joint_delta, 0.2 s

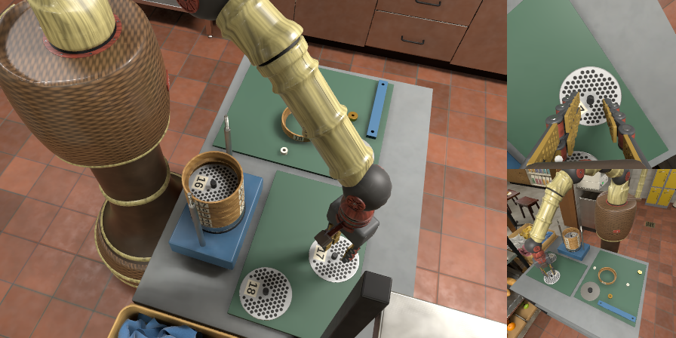R joints 44 61 19 55 0 45 -76, 570 -526 68, 0 0 -100, 52 -85 0, 36. Torso joints 427. Base. Camera 329 -854 959, 7 54 -84, 99 -14 0

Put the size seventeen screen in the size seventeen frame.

R501516502491500491499500 B500500500
